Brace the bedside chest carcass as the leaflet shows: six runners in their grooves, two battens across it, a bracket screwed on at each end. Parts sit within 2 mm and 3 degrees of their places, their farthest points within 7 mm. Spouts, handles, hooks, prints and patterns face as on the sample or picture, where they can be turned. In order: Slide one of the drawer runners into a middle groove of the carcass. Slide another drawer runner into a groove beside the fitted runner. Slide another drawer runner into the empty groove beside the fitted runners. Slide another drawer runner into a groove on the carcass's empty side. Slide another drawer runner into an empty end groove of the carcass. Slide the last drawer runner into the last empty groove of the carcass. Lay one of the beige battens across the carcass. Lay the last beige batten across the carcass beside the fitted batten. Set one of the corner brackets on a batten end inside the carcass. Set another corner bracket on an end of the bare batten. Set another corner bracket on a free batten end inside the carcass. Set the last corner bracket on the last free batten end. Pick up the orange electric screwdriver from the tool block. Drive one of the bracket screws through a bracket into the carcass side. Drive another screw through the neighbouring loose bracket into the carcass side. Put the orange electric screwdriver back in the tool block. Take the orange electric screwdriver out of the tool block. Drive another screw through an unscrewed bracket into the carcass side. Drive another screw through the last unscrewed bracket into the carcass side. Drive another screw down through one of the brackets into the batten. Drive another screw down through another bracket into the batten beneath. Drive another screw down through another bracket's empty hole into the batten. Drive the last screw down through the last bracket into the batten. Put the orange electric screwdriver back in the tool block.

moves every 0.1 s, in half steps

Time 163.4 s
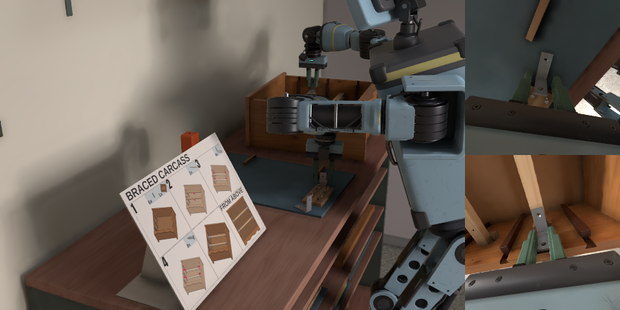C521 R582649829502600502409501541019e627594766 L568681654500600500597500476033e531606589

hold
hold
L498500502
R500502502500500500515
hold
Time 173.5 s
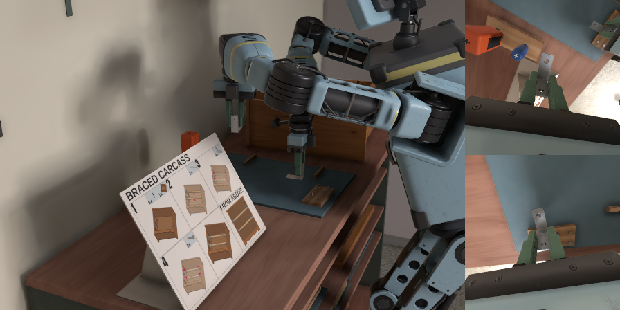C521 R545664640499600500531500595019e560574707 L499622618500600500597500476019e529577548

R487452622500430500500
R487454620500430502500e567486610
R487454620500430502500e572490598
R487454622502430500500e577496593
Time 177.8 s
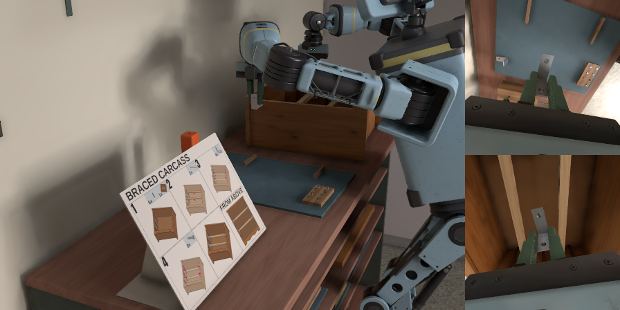C521 R576628780500600501403500525019e651577790 L516622675500600500590500457019e531577600

B501475479
B501471475
B501468473
B501467472
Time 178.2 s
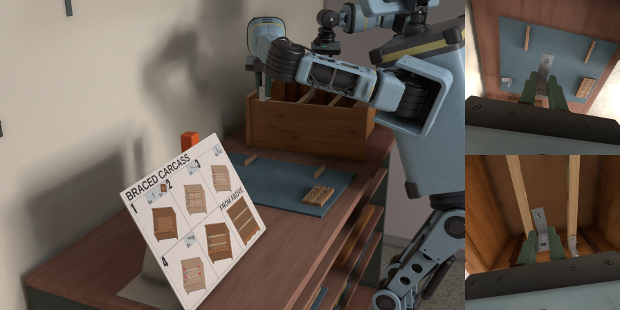C521 R591628798500600500405500533019e666577801 L524622698500600500586500450019e533577620

B501468473
B500471475
B500475478
B501481483
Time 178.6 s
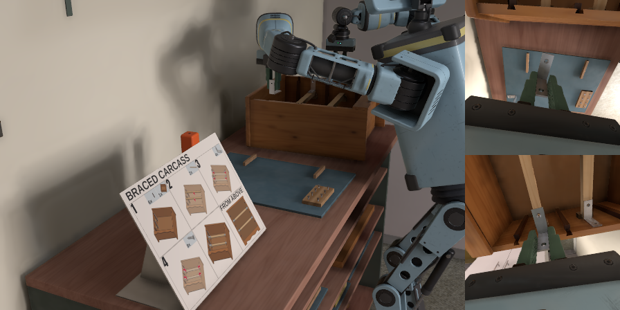C521 R608628813500600500408500540019e683577811 L533622719500600500583500444019e536577641

B501487489
hold
hold
hold
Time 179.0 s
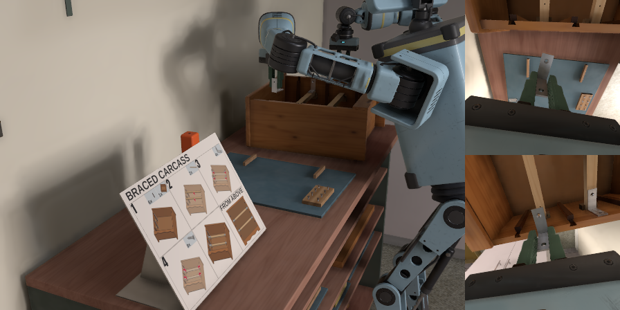C521 R610628815500600500409500541019e688577813 L534622722500600500582500443019e537577646

hold
hold
hold
hold
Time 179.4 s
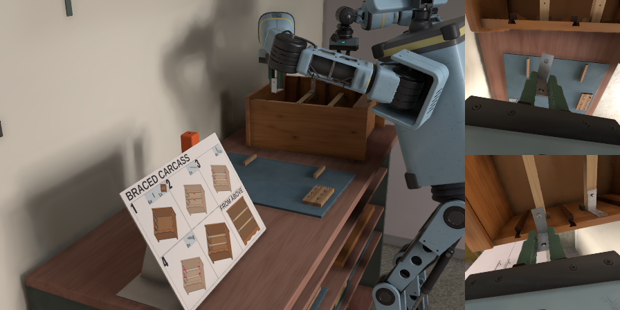C521 R610628815500600500409500541019e687577813 L534622722500600500582500443019e537577646

hold
R495504488 L515500505500498500500
R488514481 L531500513500496500500
R485532473502500498500 L556500523498494500500
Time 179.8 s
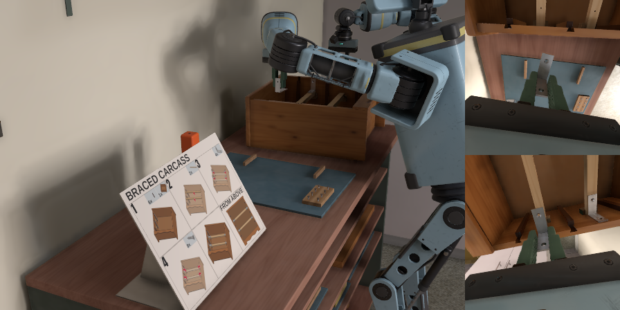C521 R609630812500600500409500541019e686577813 L539622724500600500583500444019e537577647

R483546471 L579504533498490500500
R488554479502500500500 L596518539498488502500
R495552488502498500500 L604532542498486500500
R498536498 L600552539498486500500
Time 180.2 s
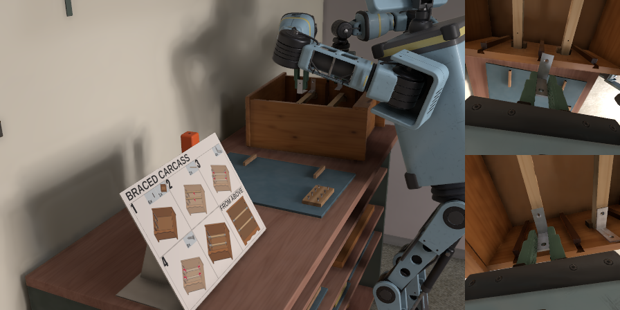C521 R606641808501600502408500540019e682580814 L560627733499600498588500453019e541576658

R500518504500500500500 L588564534500486500500
L566566522500488500500
L547558510500492500500e511514527
L526542500500496500500e503510510
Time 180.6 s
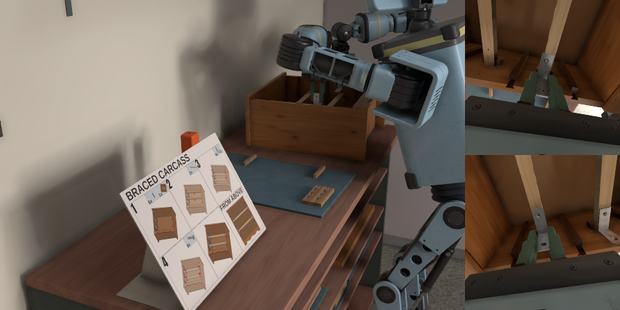C521 R606643809501600502408500540019e682581814 L574641737499600497591500459019e544581668

L510524495500498500500
L502512496
hold
hold
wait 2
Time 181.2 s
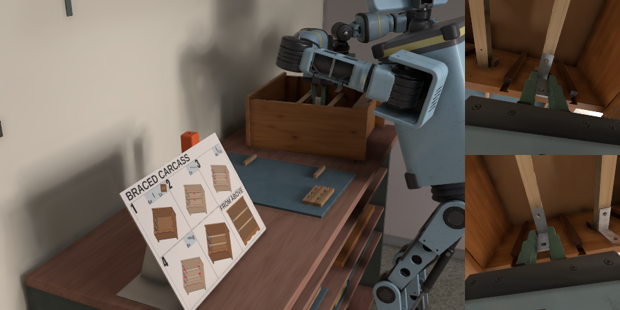C521 R607643809501600502408500540019e682581814 L574643736499600497592500460019e544582668

R502502504 L498502496
R505504508 L497508494502498500500
R509508515502500500500 L499516490
R512512521 L499520486502498498500
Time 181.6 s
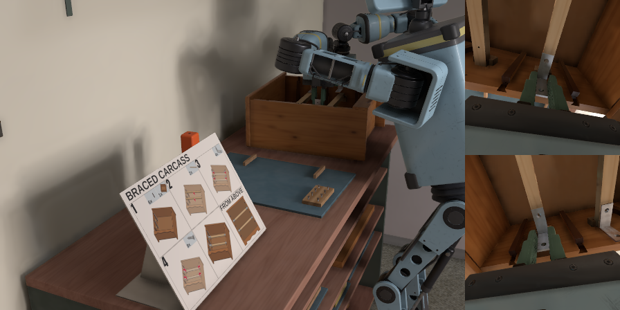C521 R608644811501600503408500540019e683582815 L574646734499600498592500461019e543583666

R514516523e512502501 L498522484
R514516525502500498500 L496522484502500500500
R512514521 L497516490502500500500
R507514513 L497510494
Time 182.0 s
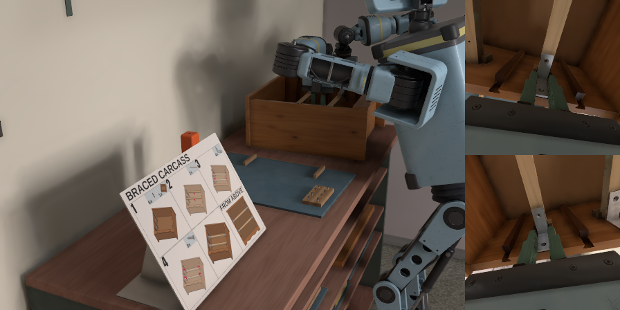C521 R611647816502600504408501540019e686583815 L573650732500600500592500461019e541585663

R505512508 L498508498
R502508504 L498506496
hold
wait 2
L498502496
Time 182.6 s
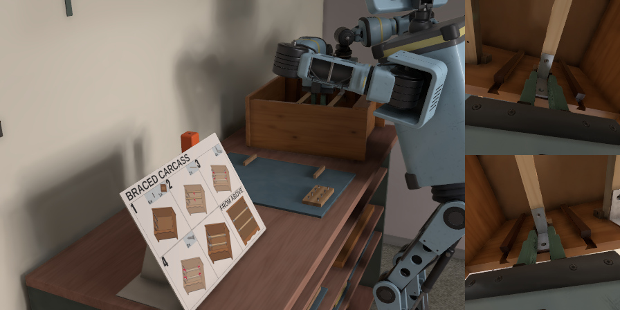C521 R611649816502600503408501540019e686584815 L573650732500600500592500461019e541586663

R500502502502500500515 L498502496500500500515
L498500496
L498500498
R502500502
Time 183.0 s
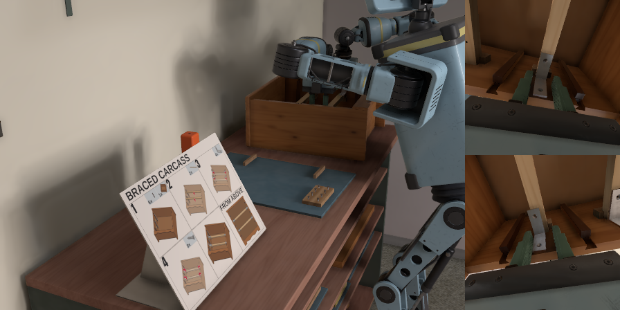C521 R611649817502600503408500540034e686584815 L574650732500600500592500461034e541586663

hold
hold
R504500500 L498494500
R506500499500500500500 L498486504
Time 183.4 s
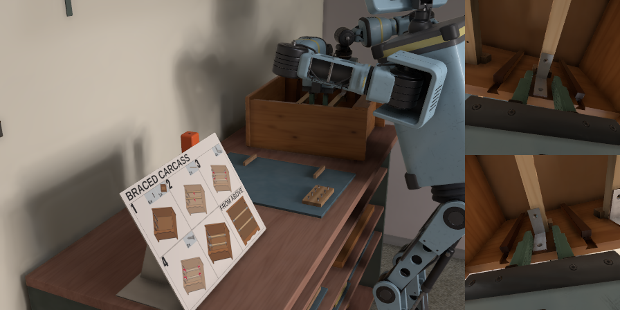C521 R611649816502600504408500540034e687584815 L573649732500600500592500461034e541586663

R508500497 L503470508
R508502497498500500500 L507456511
R506502499 L507450511
R504500500 L505452510
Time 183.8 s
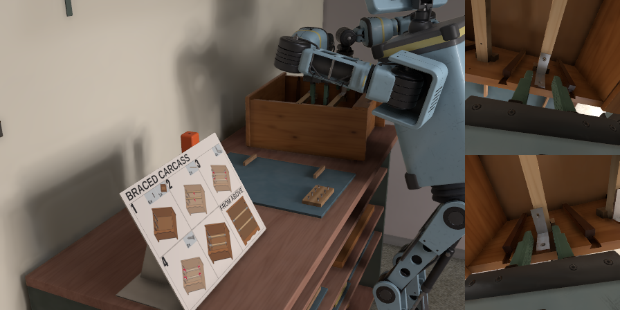C521 R612649816501600503409500540034e688584815 L574640734500600500592500461034e542582664

L503466506
L502482504
hold
hold
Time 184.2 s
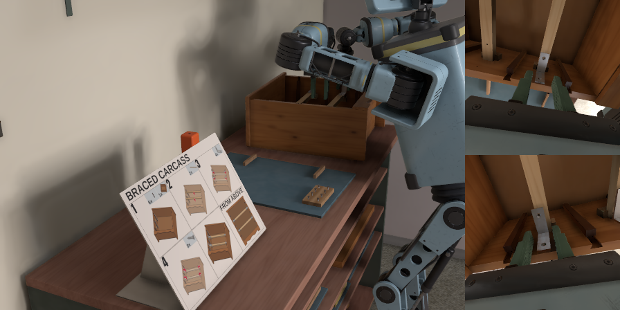C521 R612649816502600503409500540034e688584815 L575636735500600500592500461034e543579665

R502500502500500502466 L500500500
hold
hold
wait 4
R498498502
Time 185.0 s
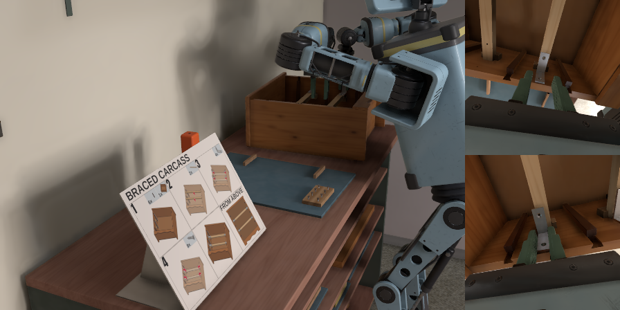C521 R613649816501600503408500540019e689584815 L575636735500600500592500461034e543579665

R496498504502500498500
R494498505
R492500505504498498500
R494502505
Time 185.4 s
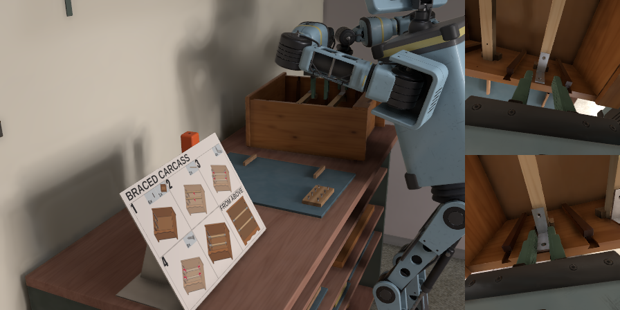C521 R611648816502600504408500540019e687584815 L575636735500600500592500461034e543579665

R496504504504498498500
R498504504
hold
hold
hold
